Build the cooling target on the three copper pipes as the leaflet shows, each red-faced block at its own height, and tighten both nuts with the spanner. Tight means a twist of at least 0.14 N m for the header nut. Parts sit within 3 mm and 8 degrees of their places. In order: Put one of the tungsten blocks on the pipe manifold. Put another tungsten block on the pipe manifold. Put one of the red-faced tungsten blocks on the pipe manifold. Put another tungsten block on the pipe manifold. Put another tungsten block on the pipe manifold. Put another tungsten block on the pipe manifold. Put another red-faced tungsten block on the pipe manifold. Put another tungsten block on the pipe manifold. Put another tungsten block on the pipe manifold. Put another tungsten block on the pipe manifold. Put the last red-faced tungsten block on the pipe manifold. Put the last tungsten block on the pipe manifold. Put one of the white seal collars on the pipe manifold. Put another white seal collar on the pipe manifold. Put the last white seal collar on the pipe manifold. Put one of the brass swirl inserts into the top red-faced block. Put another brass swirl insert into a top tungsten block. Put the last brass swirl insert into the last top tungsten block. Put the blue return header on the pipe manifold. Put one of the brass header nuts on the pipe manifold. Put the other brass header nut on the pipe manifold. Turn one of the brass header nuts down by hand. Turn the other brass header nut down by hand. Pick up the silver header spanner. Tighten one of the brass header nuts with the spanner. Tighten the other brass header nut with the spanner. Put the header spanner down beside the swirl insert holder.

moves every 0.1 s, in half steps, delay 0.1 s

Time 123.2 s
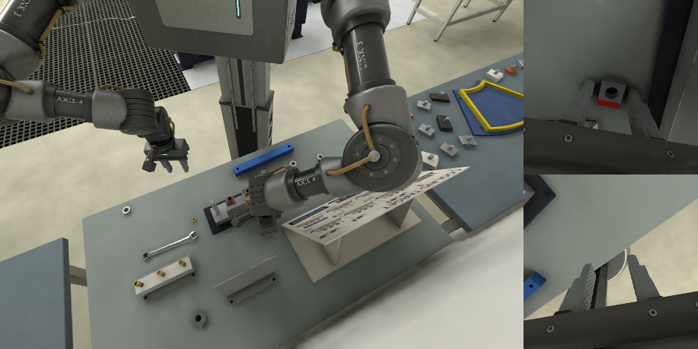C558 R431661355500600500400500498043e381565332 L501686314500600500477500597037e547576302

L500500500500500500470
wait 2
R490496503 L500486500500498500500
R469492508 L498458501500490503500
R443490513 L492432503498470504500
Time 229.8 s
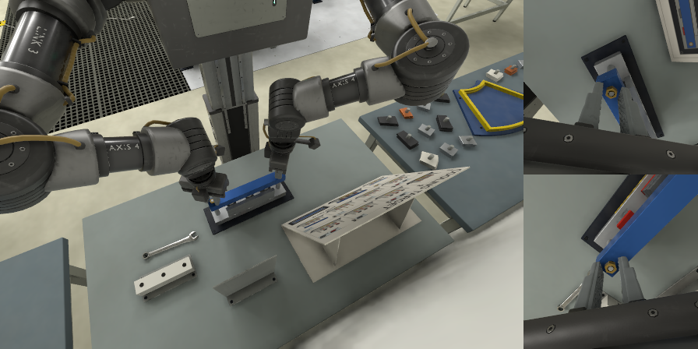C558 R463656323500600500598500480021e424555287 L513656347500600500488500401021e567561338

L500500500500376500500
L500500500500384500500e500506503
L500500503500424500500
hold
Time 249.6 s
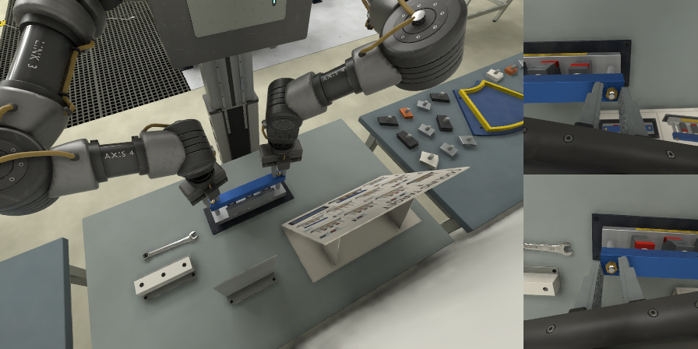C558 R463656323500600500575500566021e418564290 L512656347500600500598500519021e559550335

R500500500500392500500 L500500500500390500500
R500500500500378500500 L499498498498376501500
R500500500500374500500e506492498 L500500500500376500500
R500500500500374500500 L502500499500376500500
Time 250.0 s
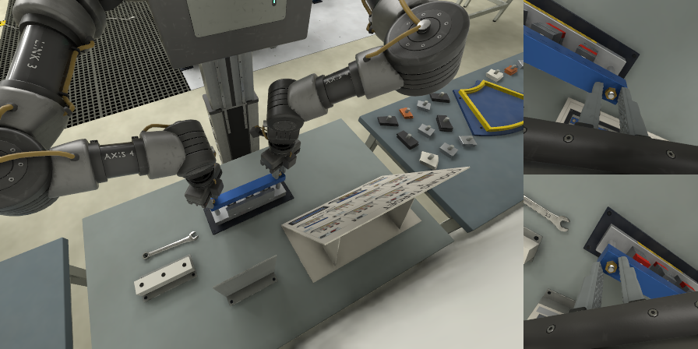C558 R463656323500600500521500598021e418564289 L512656347500600500567500574021e562553336

R500500500500376500500 L500500500500378500500
R500500500500376500500 L500500500499376498500
R500500500500376500500e509490499 L500500500499376498500
R500500500500374500500 L500500500499376498500
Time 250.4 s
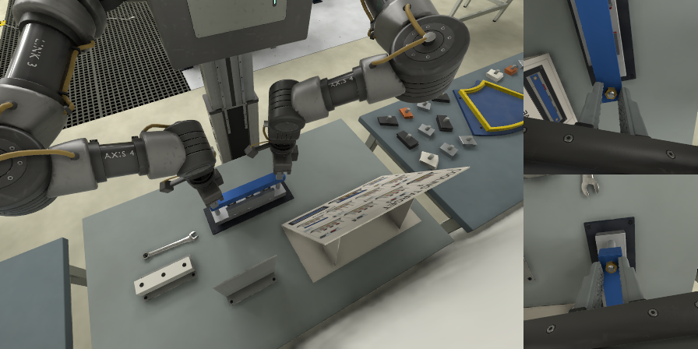C558 R463656323500600500438500578021e419563289 L512656347500600501487499599021e565559337

R500500500500374500500 L501500502500376500500e507518507
R501500502500376500500 L501500502500378500500e504506502
R501500502500378500500 L500500500500378500500e498490497
R500500500500378500500 L500500500500378500500
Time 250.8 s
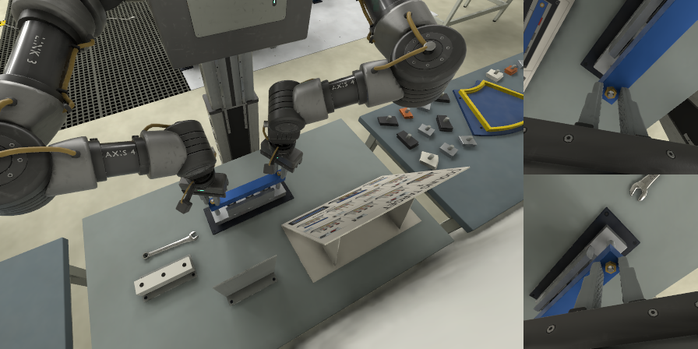C558 R463656323500600500400500502021e420561289 L513656347500600500415500553021e567562338

R500498500500376500500 L500500500499376498500e501506502
R500498500500374500500 L501500502499376498500e499498498
R500500500500376500500 L501500502500376500500
R500500500500376500500e508490497 L501500502500376500500e502506503
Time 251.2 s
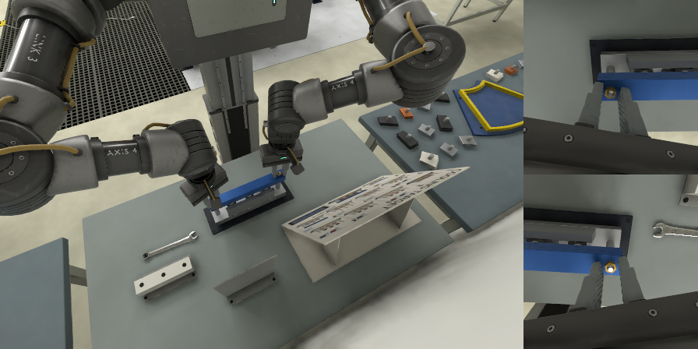C558 R463656323500600500434500425021e421559288 L513656347500600500405500470021e566562338

R501500502500374500500 L500500500500376500500e496494498
R501500502500376500500 L500500500500378500500
R500500500502376499500 L498500501500376500500e501504502
R500500500502376499500 L500500503500376500500e496494498
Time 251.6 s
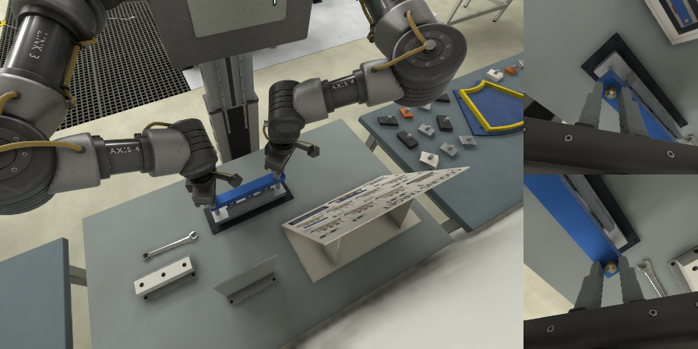C558 R463656323500600500516500401021e423558288 L513656347500600500461500408021e567562338

R500500500500376500500 L498498501500376500500
R498500501500374500500e510490497 L500500500500376500500e500506503
R500498500500400500500 L500500500500402500500
R501498502500448500500 L500500500500448500500
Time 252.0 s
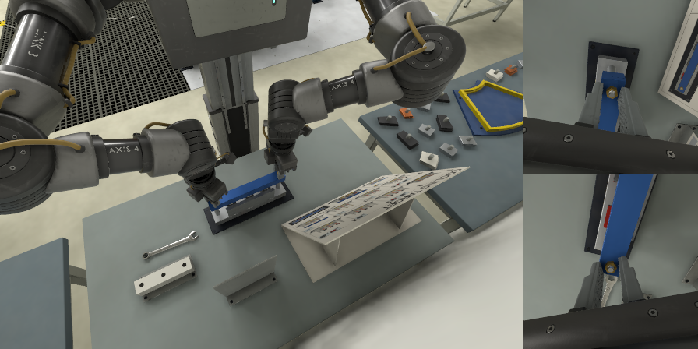C558 R463656323500600500586500448021e424556288 L512656347500600500545500411021e567562339

hold
hold
hold
R500500500500500500479 L500500500500500500479
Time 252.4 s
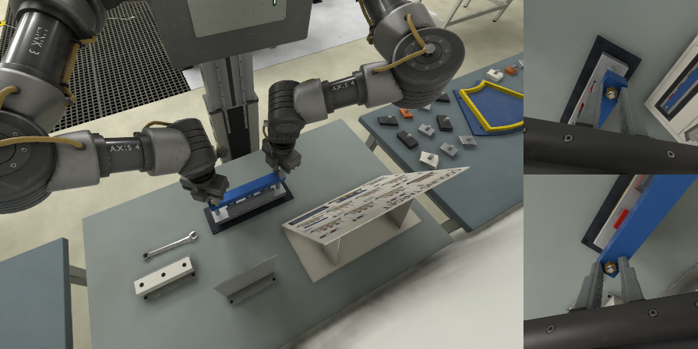C558 R463656323500600500595500469021e424556287 L512656347500600500564500423021e567563339

hold
R500500500
hold
hold
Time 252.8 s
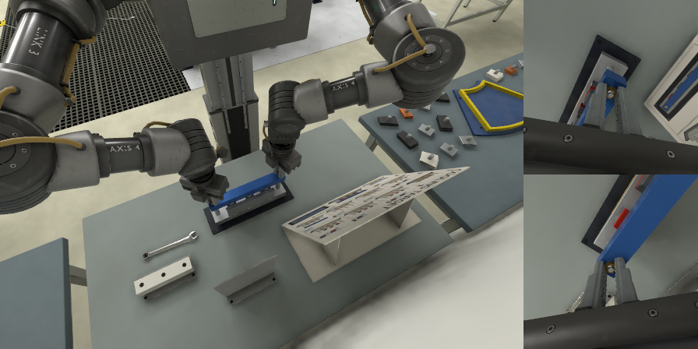C558 R463656323500600500595500469012e424556287 L513656347500600500564500424012e567563339

hold
R500500500500524500500 L500500503500526500500
R500500500500566500500 L500500503500572500500
R500500500500598500500 L500500503502610499500
R500500500500608500500 L501500502502624499500e489476491
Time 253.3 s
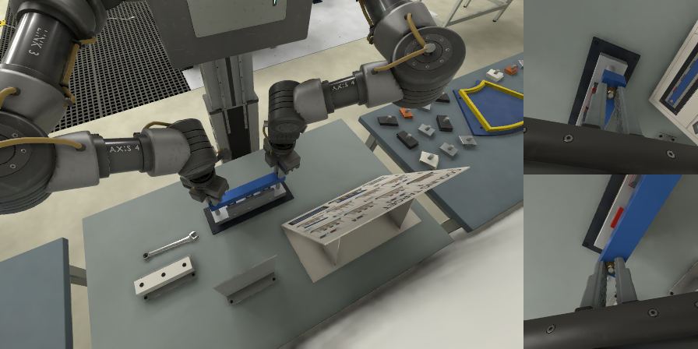C558 R463656323500600500587500451012e424556288 L513656347500600500547500412012e567562338

R500500500500610500500 L501500502500624500500
R500500500500612500500e498502501 L501500502500624500500
R499500498498612501500 L501500502500624500500
R499500498498610501500 L501500502502624499500e484474492
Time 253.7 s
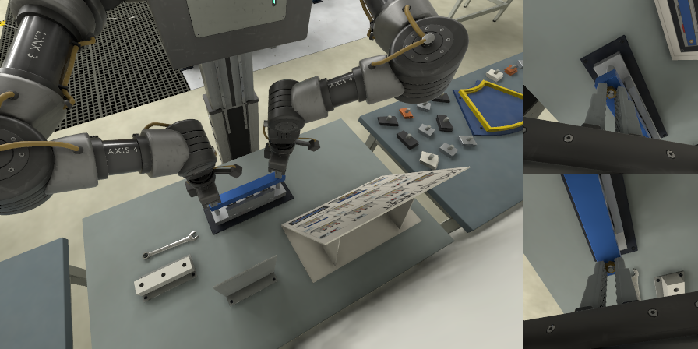C558 R463656323500600501528500404012e422558288 L513657347500600500463500407012e565558337

R499500498500596500500 L500500500502606499500
R499500498500568500500 L500500500500574500500
R499500498500546500500 L500500500500550500500
R500500500498538501500 L500500500500542500500
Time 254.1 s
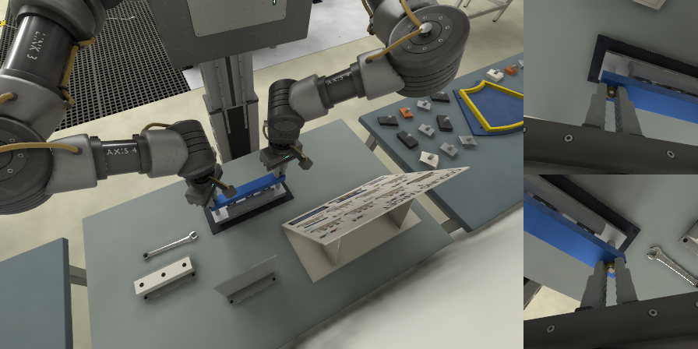C558 R463656323500600500464500407012e421559288 L513657347500600500411500455012e563554336

R500500500498536501500 L500500500500540500500
R500500500500536500500 L500500500500540500500
R500500500500536500500 L500500500500540500500e492486496
R500500500500536500500 L500500500500542500500
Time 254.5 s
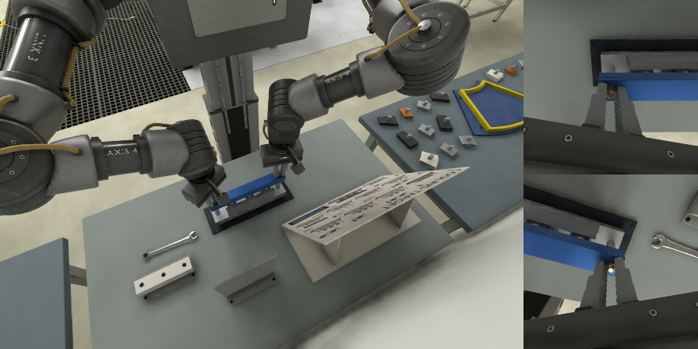C558 R463656323500600500441500419012e421560288 L513657347500600500401500483012e562553335

R500500500500536500500 L500500500500540500500
R500500500500536500500e502496499 L500500500500540500500e504506502
R500500500500536500500 L500500500500540500500e512514503
R500500500500536500500 L500500500500540500500
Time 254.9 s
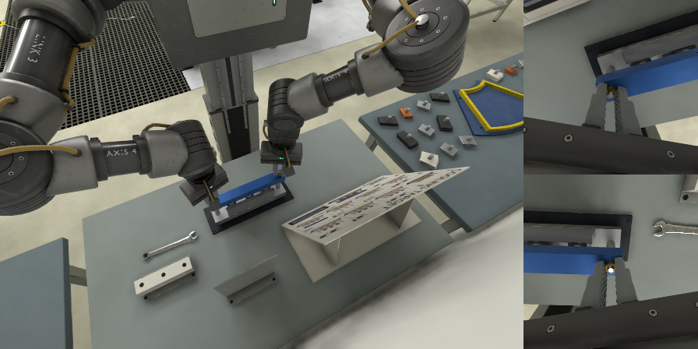C558 R463656323500600500420500440012e421559288 L513657347500600500401500516012e562552335

R500500500500536500500 L500500500500540500500
R500500500500536500500 L499500498500542500500
R500500500500536500500 L499500498500540500500
R500500500500538500500 L499500498500540500500
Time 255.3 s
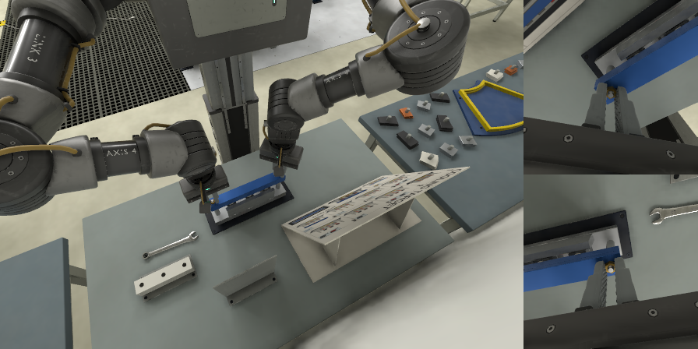C558 R463656323500600500407500462012e420560288 L513657347500600500410500543012e561552335

R500500500500538500500 L499500498500540500500
R500500500500536500500 L499500498500542500500e507510503
R500500500500552500500 L499500498500558500500
R500500500500580500500 L499500498500588500500
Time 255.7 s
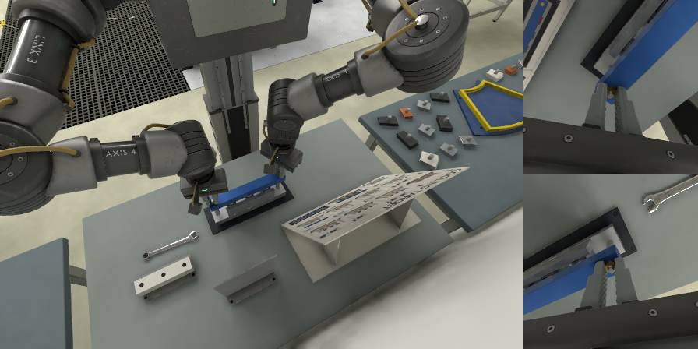C558 R463656323500600500401500485012e420561289 L513657347500600500424500565012e561552335

R500500500500600500500e501502502 L499500498500590500500
R500500500500610500500 L499500498500560500500
R500500500500588500500 L499500498500528500500e503502500
R500500500500550500500 L497500500500512500500
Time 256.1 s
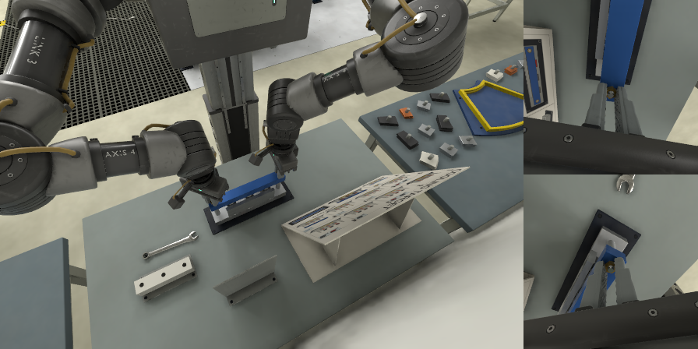C558 R463656323500600500412500547012e419562289 L513657347501600500467500594012e560550335

R500500500500518500500 L497500500501506502500
R500500500500506500500 L497500500501504502500
R500500500500506500500 L497500500500504500500e506506501
R500500500500506500500 L499500498498504501500e508506501
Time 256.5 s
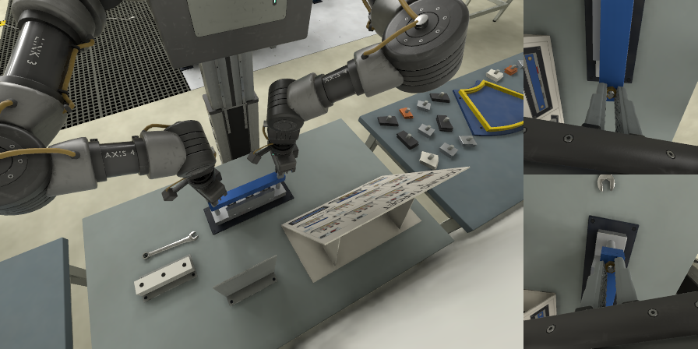C558 R463656323500600500425500566012e419562289 L513657347501600501474500597012e561551335

R500500500500506500500 L499500498498504501500e508506501
R500500500500504500500 L497500500500504500500e506506501
R500500500500506500500 L497500500500506500500
R500500500500506500500
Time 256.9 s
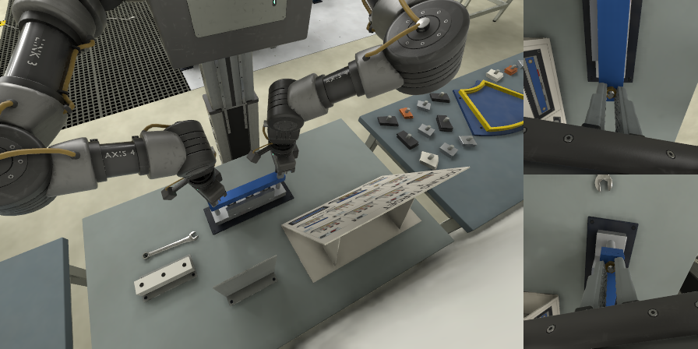C558 R463656323500600500428500569012e419562289 L513657347500600500477500597012e561552335

R500500500500506500500 L497500500498504501500
R500500500500504500500 L497500500500506500500e506506501
R500500500500508500500 L497500500500508500500
R500500500500512500500 L497500500500512500500
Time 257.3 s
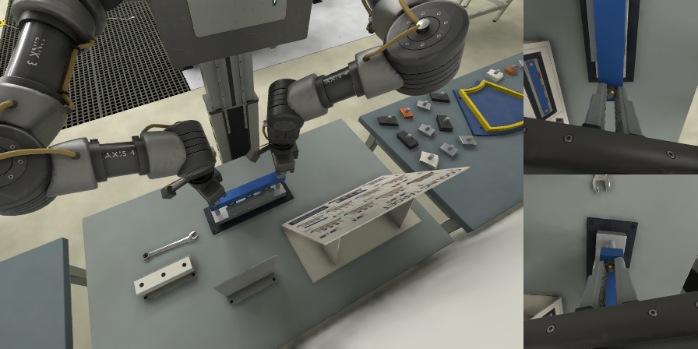C558 R463656323500600500430500572012e419562289 L513657347501600500481500598012e562553335

R500500500500514500500 L497500500500512503500
R500500500500510500500 L497500500500508503500
R500500500500506500500 L497500500500506500500
R500500500500506500500 L497500500500506500500
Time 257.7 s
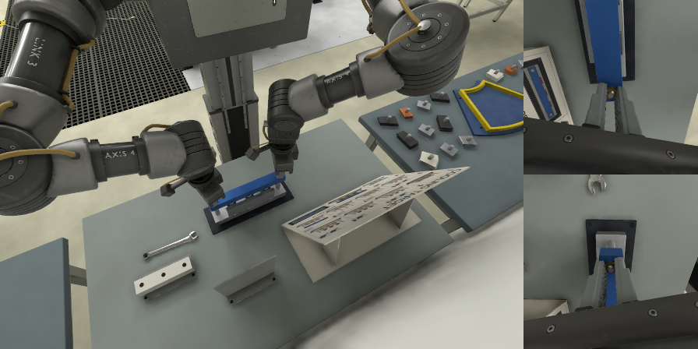C558 R463656323500600500437500577012e419563289 L513657347500600500489500599012e562553336

R500500500500506500500
R500500500500506500500 L497500500500504500500
R500500500500506500500 L497500500500506500500
R500500500500506500500 L497500500500506503500
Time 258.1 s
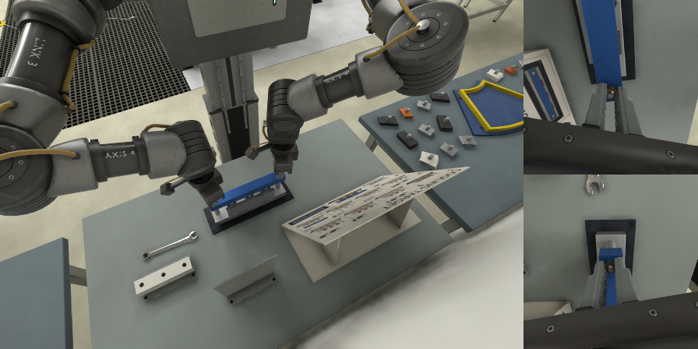C558 R463656323500600500440500580012e419563289 L513657347501600500492500600012e561553335

R500500500500506500500 L497500500500506503500
hold
R500500500500506500500 L497500500500504500500
R500500500500500500500 L500500500500500500500
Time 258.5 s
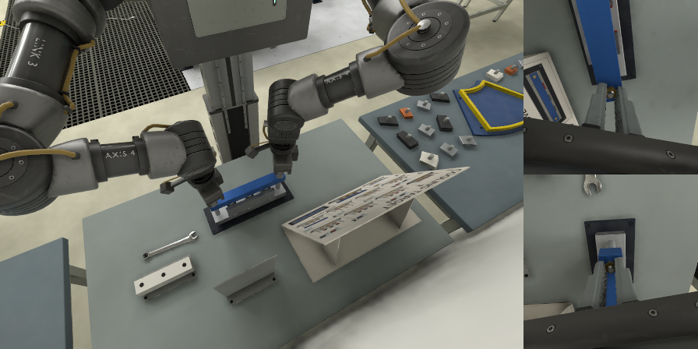C558 R463656323500600500443500582012e419563289 L513657347500600500497500600012e562553335

hold
hold
L500500500500498500500
hold
R500500500500502500500
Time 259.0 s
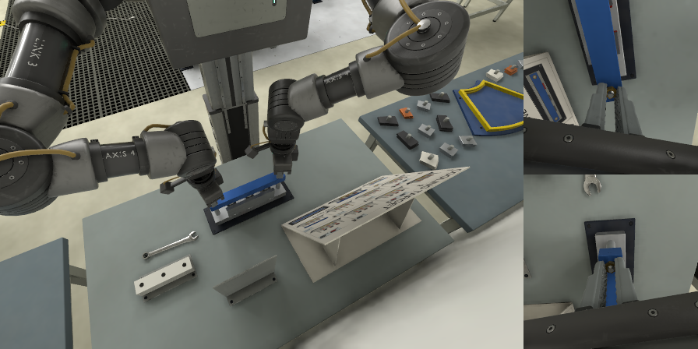C558 R463656323500600500443500582012e419563289 L513657347500600500497500600012e562553335

R500500500500508500500
R500500500500514500500
R500500500500518500500
R500500500500516500500
